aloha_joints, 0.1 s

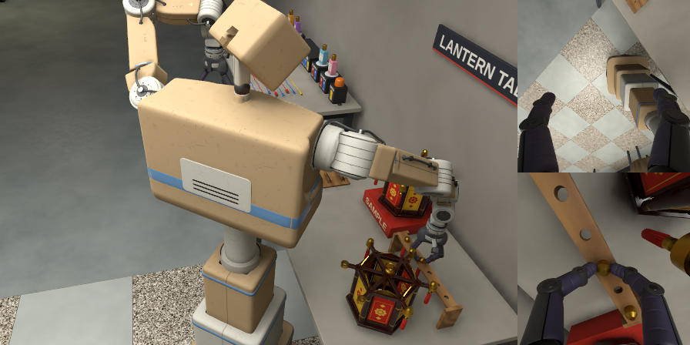R joints 58 43 -110 39 -44 15 -4, 357 -527 119, 0 1 -100, -17 99 1, 16, tips 0 -17 146, 0 15 146. L joints 132 38 -112 112 -84 32 -111, 352 280 544, 0 0 -100, 0 -100 0, 126, tips 0 75 146, 0 -74 147. Torso joints 733. Base. Camera -760 -415 1231, 71 34 -62, 44 -90 2
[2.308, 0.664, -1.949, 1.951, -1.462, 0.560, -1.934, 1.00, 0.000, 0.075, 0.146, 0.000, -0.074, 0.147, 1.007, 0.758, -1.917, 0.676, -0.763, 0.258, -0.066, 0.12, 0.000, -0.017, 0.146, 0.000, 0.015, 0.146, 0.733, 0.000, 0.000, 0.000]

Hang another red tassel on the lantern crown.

[2.308, 0.664, -1.949, 1.951, -1.462, 0.560, -1.933, 1.00, 0.000, 0.075, 0.146, 0.000, -0.074, 0.147, 1.012, 0.766, -1.913, 0.693, -0.768, 0.249, -0.064, 0.00, 0.000, -0.003, 0.140, 0.000, -0.007, 0.136, 0.733, 0.000, 0.000, 0.000]
